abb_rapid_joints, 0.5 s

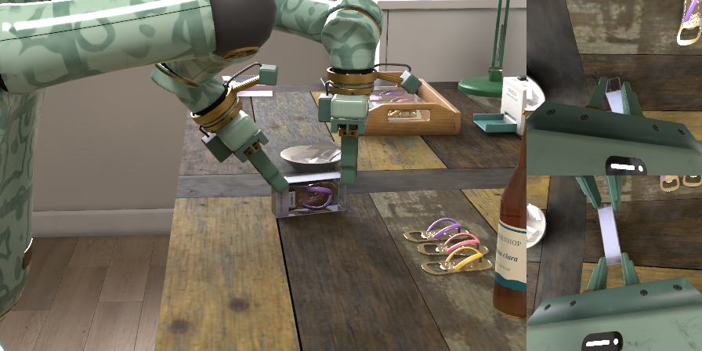R joints 118 -3 -109 108 -151 89 81, 496 98 815, 58 16 -80, 26 -97 -1, 25. L joints 108 24 -94 81 -122 104 11, 606 121 815, 0 0 -100, -22 -98 0, 27. Torso joints 165. Camera 423 -1090 1196, 5 95 -30, 100 -5 -1
T_ROB_R: MoveAbsJ [118.0,-3.0,-109.4,108.4,-150.6,88.8,80.9], vmax, fine, tool0;
T_ROB_R: g_MoveTo 24.9;
T_ROB_L: MoveAbsJ [108.0,24.5,-94.1,81.0,-121.6,104.5,11.1], vmax, fine, tool0;
T_ROB_L: g_MoveTo 27.3;
Set_torso [164.8];

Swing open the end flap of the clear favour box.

T_ROB_R: MoveAbsJ [117.9,-2.8,-109.4,108.5,-150.5,88.0,80.2], vmax, fine, tool0;
T_ROB_R: g_MoveTo 18.3;
T_ROB_L: MoveAbsJ [108.8,23.9,-95.4,80.2,-119.9,103.1,-0.7], vmax, fine, tool0;
T_ROB_L: g_MoveTo 46.3;
